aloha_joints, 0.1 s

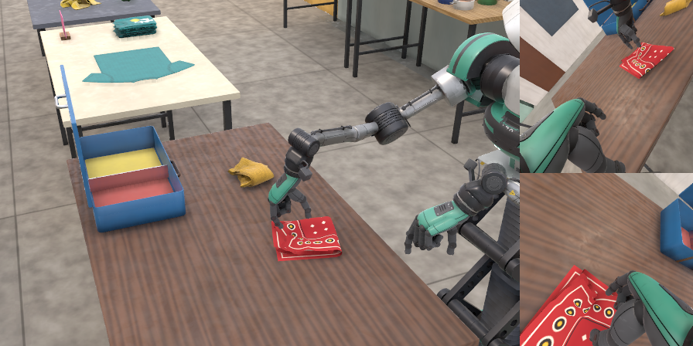R joints 61 14 -34 60 26 -92 39, 629 -173 62, -35 12 -93, 87 -32 -37, 41, tips 15 8 124, 15 85 126, 6 44 74, -10 40 66, -21 39 59. L joints 30 46 -24 129 46 -83 21, 450 153 133, 0 -1 -100, -90 44 0, 53, tips 15 0 125, 15 -93 126, 7 -43 74, -10 -40 66, -21 -39 60. Torso joints 254. Base. Camera 1204 1016 960, -33 -80 -50, -92 39 -2
[0.518, 0.809, -0.427, 2.243, 0.810, -1.445, 0.368, 0.55, 0.015, 0.000, 0.125, 0.015, -0.093, 0.126, 0.007, -0.043, 0.074, -0.010, -0.040, 0.066, -0.021, -0.039, 0.060, 1.072, 0.249, -0.601, 1.043, 0.456, -1.607, 0.688, 0.43, 0.015, 0.008, 0.124, 0.015, 0.085, 0.126, 0.006, 0.044, 0.074, -0.010, 0.040, 0.066, -0.021, 0.039, 0.059, 0.254, 0.000, 0.000, 0.000]

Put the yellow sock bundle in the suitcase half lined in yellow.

[0.519, 0.809, -0.427, 2.243, 0.810, -1.445, 0.368, 0.55, 0.015, 0.000, 0.125, 0.015, -0.093, 0.126, 0.006, -0.043, 0.074, -0.010, -0.040, 0.066, -0.021, -0.039, 0.060, 1.076, 0.249, -0.603, 1.045, 0.450, -1.604, 0.690, 0.43, 0.015, 0.008, 0.124, 0.015, 0.086, 0.126, 0.006, 0.044, 0.074, -0.010, 0.041, 0.066, -0.021, 0.039, 0.060, 0.254, 0.000, 0.000, 0.000]
